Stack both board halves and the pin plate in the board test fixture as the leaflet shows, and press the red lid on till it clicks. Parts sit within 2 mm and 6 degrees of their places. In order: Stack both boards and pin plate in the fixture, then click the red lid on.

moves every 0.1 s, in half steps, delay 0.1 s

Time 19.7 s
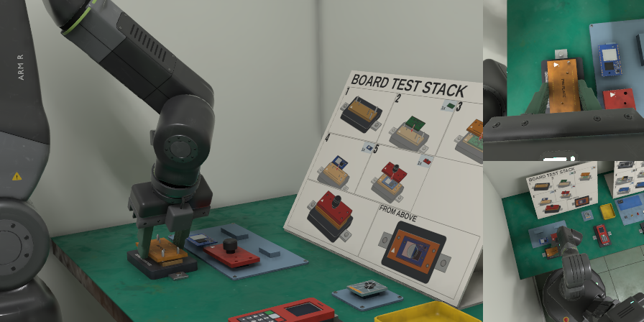C512 R466591533476585547589499546047e429463498

hold
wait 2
R498488500
R501474504
R512468521
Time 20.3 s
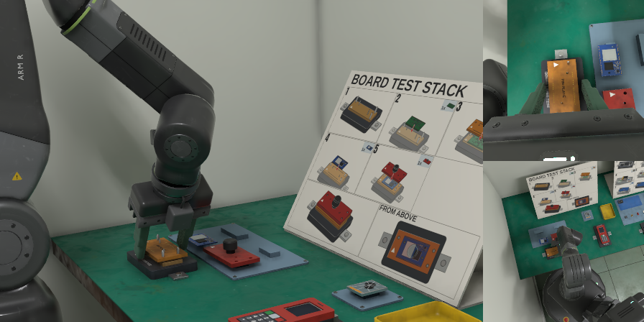C512 R466591533476585547589499546059e428463497

R525472540500500500490
R537482560
R545494572500502502500
R542502566
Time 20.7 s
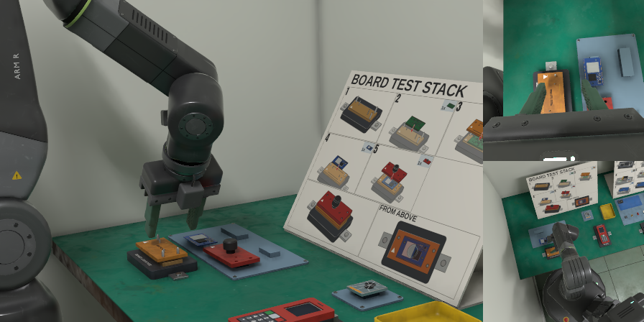C512 R471585541476585547589499546050e427463498

R534508552
R522512535
R513512519
R505506507
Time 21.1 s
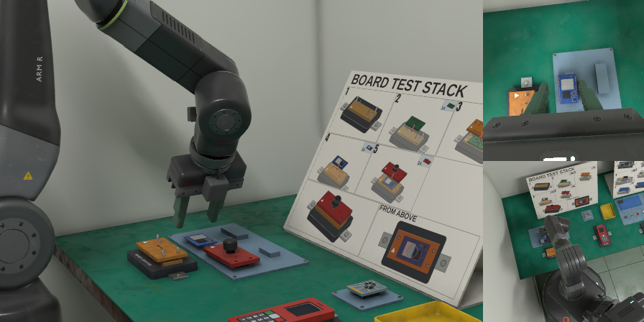C512 R479586553476585547589501545049e436465504

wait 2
R498500500
hold
R498504500
R500514498
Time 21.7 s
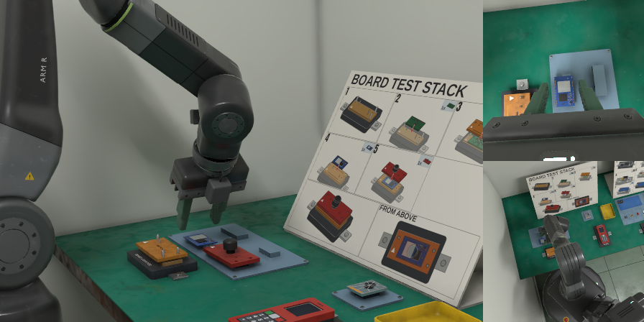C512 R480587554476585547589500545049e438465505

R501520496
R500522498
R498518500
R498512500
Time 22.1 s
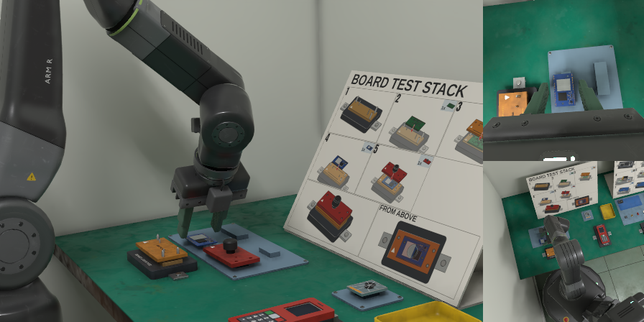C512 R480591553476585547589500545049e441466507

hold
R500500500
R500500500500500498478
hold
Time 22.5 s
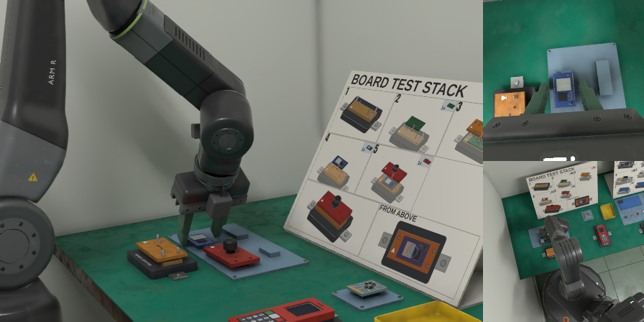C512 R480593553476585547589500545049e442467508

R498500500500500500500
hold
hold
hold
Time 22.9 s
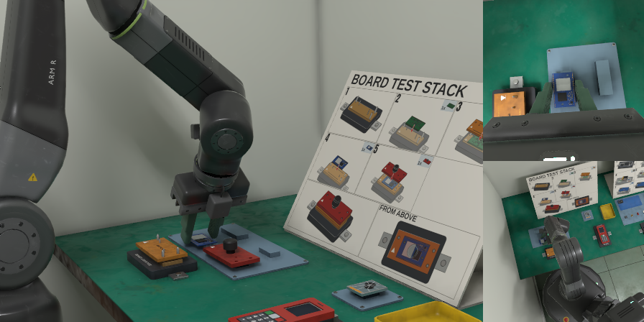C512 R480593553476585547589500545035e442467508

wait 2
R498486500
R496472497
R486464481
R473464462
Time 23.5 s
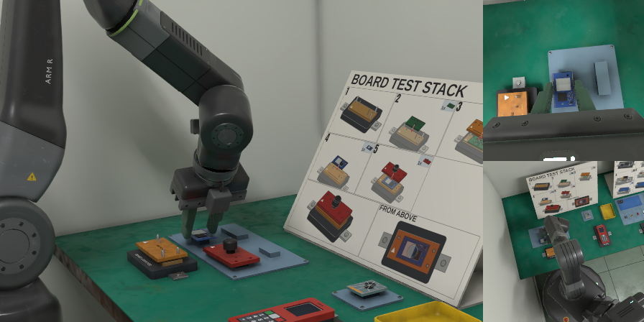C512 R480590553476585547589500545035e440466506

R459470443
R449484429
R452498435
R463506450500498502500
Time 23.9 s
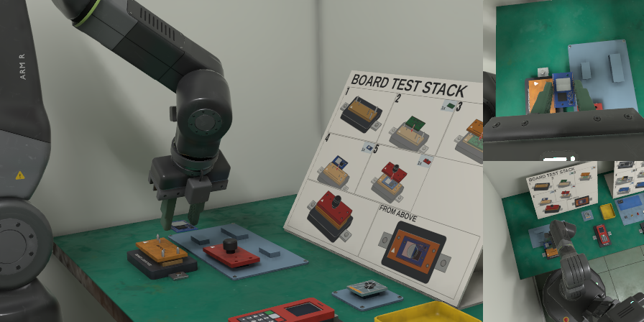C512 R471584541477585548589499545035e426463497

R478510469
R487512483
hold
hold
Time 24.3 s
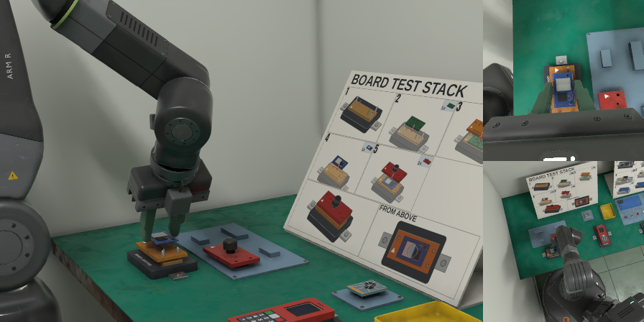C512 R466586533476585548589500546035e423463495

hold
R500500500
R500502498498500500500
R498504498
R498504500498500498500
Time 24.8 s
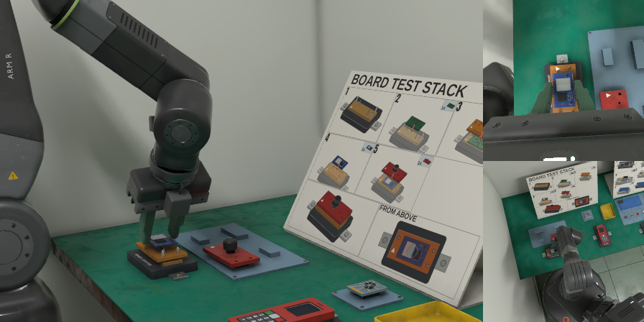C512 R466586533476585547589500546035e423463495

hold
R500504500
R500508500
R500510500
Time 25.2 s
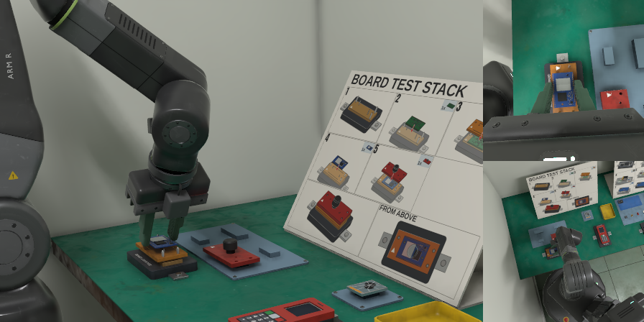C512 R466587533476585546589500546035e423463495

R500508500
R498506500
hold
R498502500
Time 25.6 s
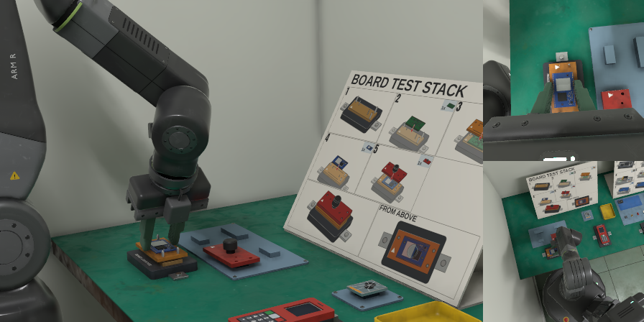C512 R466589533477585547589500546035e425463496

hold
hold
R500500500
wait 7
R500500500500500500510
R500500500500500500508
hold
hold
hold
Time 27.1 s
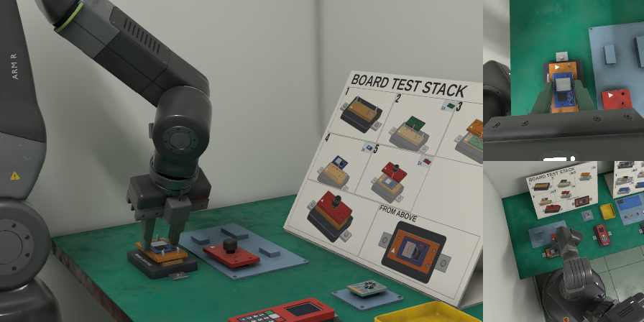C512 R466589533476585546589500546042e425463496

hold
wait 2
R498486500
R502474498
R525468499
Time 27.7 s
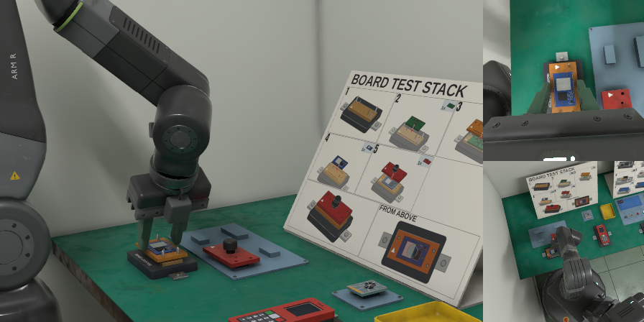C512 R466588533476585546589500546043e424463496

R551470498500498500491
R576478495
R589488494502496502500
R582498496
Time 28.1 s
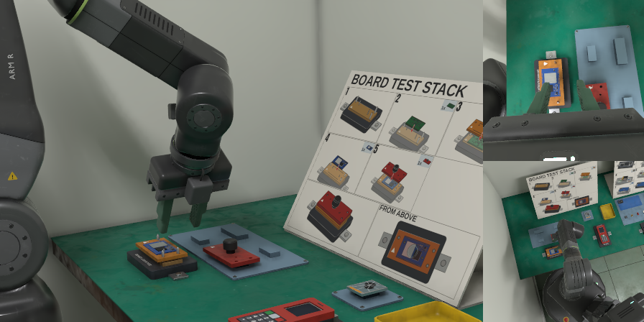C512 R476581532476585546589500546040e427463496

R566504497500498500500
R543506499
R525508499
R510506500
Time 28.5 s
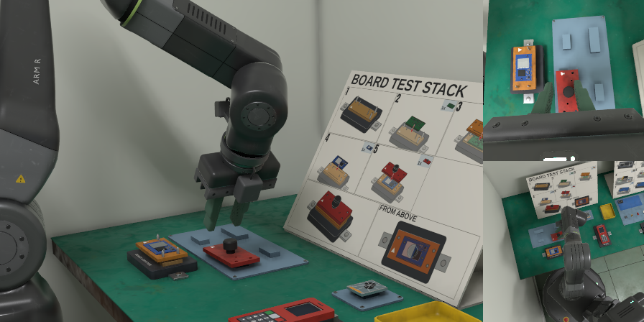C512 R491582531474585546588501548034e441465500

R502502500
hold
hold
hold
R498506498
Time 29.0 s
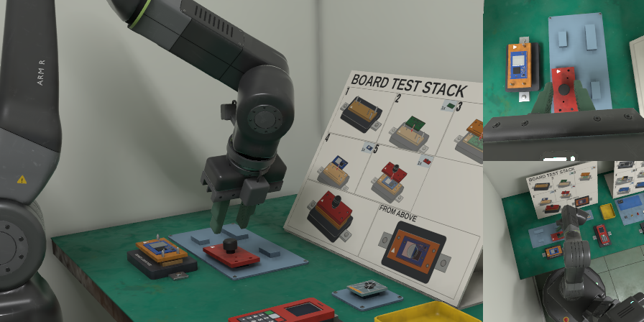C512 R493583531474585546588500548034e442466500

R498514498
R500522500
R500528500
R498526500
